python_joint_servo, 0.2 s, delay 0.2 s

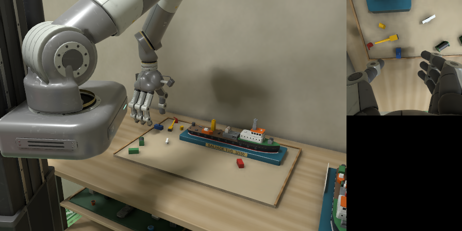R joints -42 57 48 105 -75 57 -132, 175 522 72, 3 -1 -100, -52 -85 -1, 95, tips 0 -66 176, 30 51 178, 0 53 178, -30 52 178. Torso joints 868. Base. Camera 332 -660 567, -6 92 -39, 100 7 1
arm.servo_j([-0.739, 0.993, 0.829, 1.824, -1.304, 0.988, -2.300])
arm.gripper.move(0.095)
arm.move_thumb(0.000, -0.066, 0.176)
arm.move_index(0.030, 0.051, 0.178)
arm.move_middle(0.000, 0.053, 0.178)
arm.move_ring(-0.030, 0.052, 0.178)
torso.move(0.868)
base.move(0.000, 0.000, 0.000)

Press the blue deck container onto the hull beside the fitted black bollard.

arm.servo_j([-0.721, 1.000, 0.839, 1.838, -1.298, 0.960, -2.287])
arm.gripper.move(0.063)
arm.move_thumb(0.000, -0.049, 0.176)
arm.move_index(0.030, 0.032, 0.178)
arm.move_middle(0.000, 0.034, 0.178)
arm.move_ring(-0.030, 0.033, 0.178)
